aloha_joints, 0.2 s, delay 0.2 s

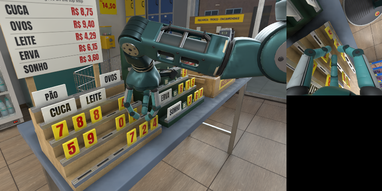R joints -18 0 103 -41 -91 -103, 412 25 105, 7 -1 -100, -44 90 -4, 21, tips 0 -18 153, 16 9 153, -16 9 152. Torso joints 835. Camera 113 376 354, 60 -71 -38, -77 -63 -3
[-0.308, 0.000, 1.791, -0.722, -1.589, -1.793, 0.14, 0.000, -0.018, 0.153, 0.016, 0.009, 0.153, -0.016, 0.009, 0.152, 0.835]

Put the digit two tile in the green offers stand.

[-0.320, 0.002, 1.753, -0.717, -1.569, -1.759, 0.14, 0.000, -0.018, 0.153, 0.016, 0.010, 0.153, -0.017, 0.010, 0.152, 0.835]
